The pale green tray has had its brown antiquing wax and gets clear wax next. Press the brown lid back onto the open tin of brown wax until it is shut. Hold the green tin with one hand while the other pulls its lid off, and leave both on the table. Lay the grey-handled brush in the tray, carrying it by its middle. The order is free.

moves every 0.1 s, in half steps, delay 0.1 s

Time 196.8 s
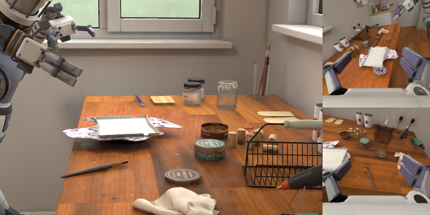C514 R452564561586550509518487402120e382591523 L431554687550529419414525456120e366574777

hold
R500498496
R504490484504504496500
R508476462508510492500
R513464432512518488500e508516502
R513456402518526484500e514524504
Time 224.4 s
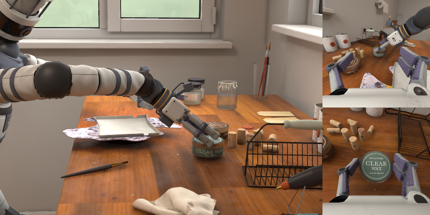C514 R533607600578562502512489401088e439562552 L506595645560502420420500440112e430597744

R476440554500478500500
R474444556500470500500
R474448560500464500500
R474452560500464500500 L502500498
R476458556500468500500 L512506484
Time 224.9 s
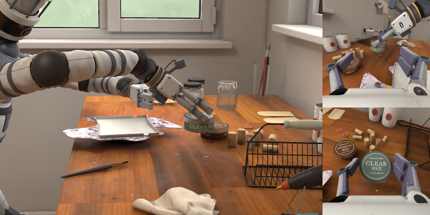C514 R527593613576562519533488406088e437556552 L506595645559502420420500440112e430597744

R480464548502472500500 L526510464
R484470538502478500500 L540512442
R488478528500484500500 L551510430
R492488516500490500500 L553506430
L546504438
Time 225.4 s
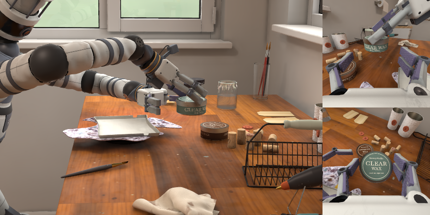C514 R523586623571562533550489414088e437554553 L514597635559502419419500441112e436597733

L536500452
L526500464
L516500480
L506500492
hold
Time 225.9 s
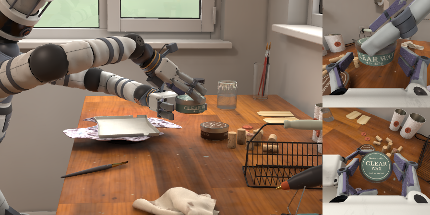C514 R522586623570562535552489415088e437554553 L522597624559502419419500441112e442592719

hold
L500500500500500500460
L500500500500500500460
L500500500500500500460
hold
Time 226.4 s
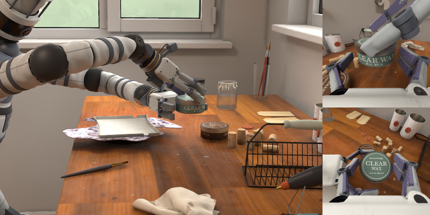C514 R522586623570562535552489415088e437554553 L522597624559502420420500441111e442592719

L500500500500500500464
R500498500
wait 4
R500494500
R500488500
R498472498
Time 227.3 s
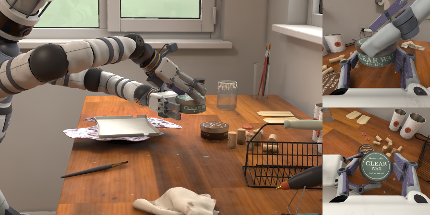C514 R522585623570562534551489415088e437554553 L522597624560502420420500440083e442592719

R496464490
R486468460500508500500
R475478426500516500500
R465490402500522500500
R463498394500524502500e448518442
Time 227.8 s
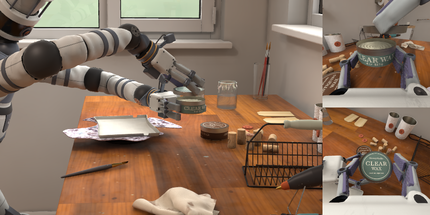C514 R520578616572562531547489413088e433552549 L522597624559502420420500441083e442592719

R463502392500526502500e448524446
R463504390500526502500e450534450
R463506390498526502500e448538452
R463512392498526502500e446538456
R467536404500522502500
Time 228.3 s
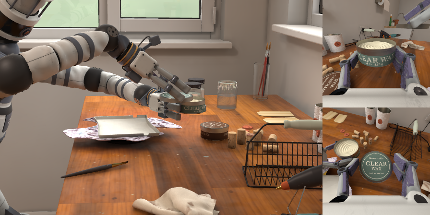C514 R510578590577562516528489405088e419559535 L522597624559502420420500441083e442592719

R473566420500516502500
R484592448500510502500
R492606474
R496608492
R498604498
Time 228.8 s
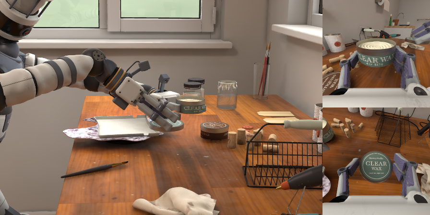C514 R505597573578562506516489402088e407571527 L522597624559502420420500441083e442592719

R498592500
R498578500
R498558502
R500542502
R500524500
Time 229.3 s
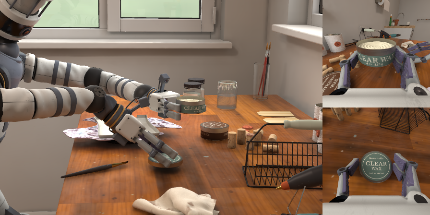C514 R505617573578562506516489402088e408574527 L522597623559502420420500441083e442592719

hold
hold
hold
R500500500500500500520
hold
hold
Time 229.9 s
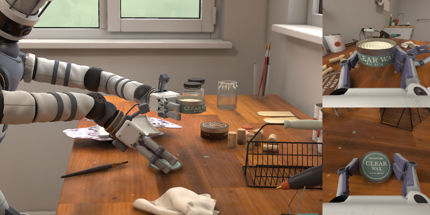C514 R505619573578562506517489402088e408575527 L522597624559502420420500441083e442592719

hold
hold
hold
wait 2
R498478500
R496452500500500500497
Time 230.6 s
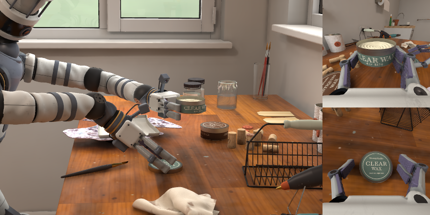C514 R505619573578562506517489402108e408575527 L522597624559502420420500441083e442592719

R496422500
R496406502
R502396516500498500500
R510400536498494500500
R522420564498486500500
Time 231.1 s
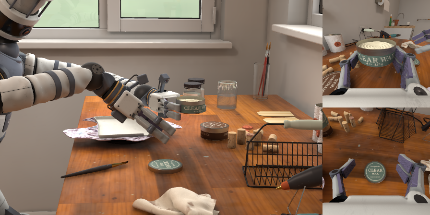C514 R504598575578562507518489402105e407571527 L522597624559502420420500441083e442592719

R531442586500480500500
R537458600500478500500
R539464604500476500500
R539468604500476500500
R537468602500474498500
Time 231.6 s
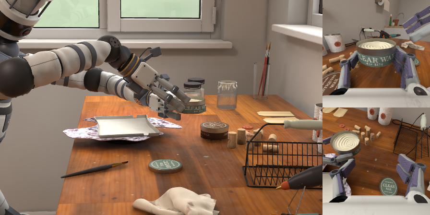C514 R513584600575563521536489407105e424558539 L522597624560502420420500440083e442592719

R537470602500476498500
R535476598502478498500
R531500582502482498500
R524522562502488498500
R514536534
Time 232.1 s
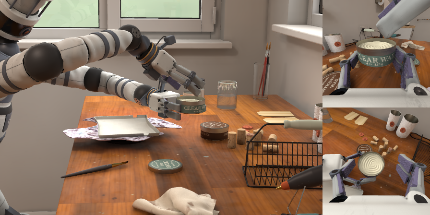C514 R521582621570563534551489415105e436554552 L522597624560502420420500440083e442592719

R506538514
R502526502
R500512500
hold
hold
